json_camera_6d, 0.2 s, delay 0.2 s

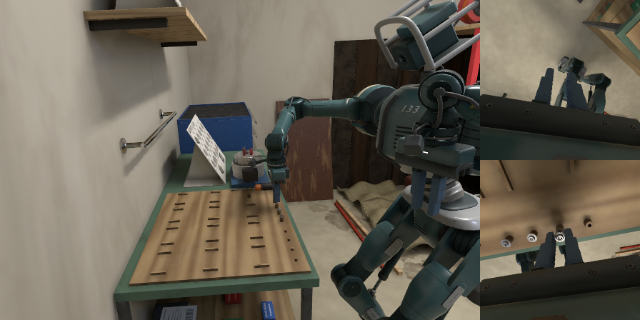R 134 137 1139, 5 95 31, -5 -30 95, 16. L 341 83 572, 6 95 30, -45 -25 86, 21. Base. Camera 536, -5 -95 -30
{"right": {"position": [0.134, 0.137, 1.139], "rotation": [-0.997, 0.064, -0.034, -0.052, -0.304, 0.951], "gripper": 0.016}, "left": {"position": [0.341, 0.083, 0.572], "rotation": [-0.894, 0.183, -0.410, -0.445, -0.247, 0.861], "gripper": 0.021}, "base": [0.000, 0.000, 0.000]}

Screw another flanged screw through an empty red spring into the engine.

{"right": {"position": [0.118, 0.059, 1.154], "rotation": [-0.998, 0.056, -0.002, -0.019, -0.302, 0.953], "gripper": 0.010}, "left": {"position": [0.341, 0.083, 0.572], "rotation": [-0.894, 0.183, -0.410, -0.445, -0.248, 0.861], "gripper": 0.021}, "base": [0.000, 0.000, 0.000]}
